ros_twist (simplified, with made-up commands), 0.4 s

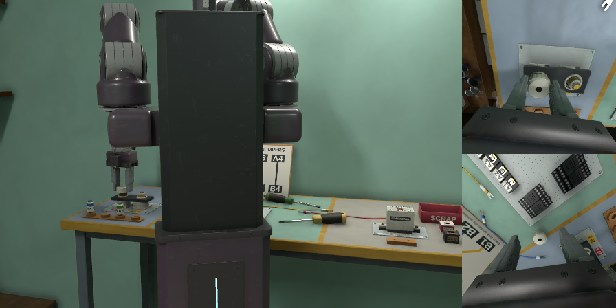R 385 -16 138, 0 0 -100, -61 80 0, 72. L 442 227 68, 0 0 -100, -54 -84 0, 41. Base. Camera -1146 122 416, 98 -16 -15, -16 -99 -1

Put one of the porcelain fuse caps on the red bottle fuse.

right_twist: {linear: {x: 0.000, y: 0.000, z: 0.000}, angular: {x: 0.00, y: 0.00, z: 0.00}}
right_gripper: {position: 0.072}
left_twist: {linear: {x: 0.000, y: 0.001, z: -0.001}, angular: {x: -0.01, y: 0.00, z: -2.09}}
left_gripper: {position: 0.035}
cmd_vel: {linear: {x: 0.000, y: 0.000}, angular: {z: 0.000}}
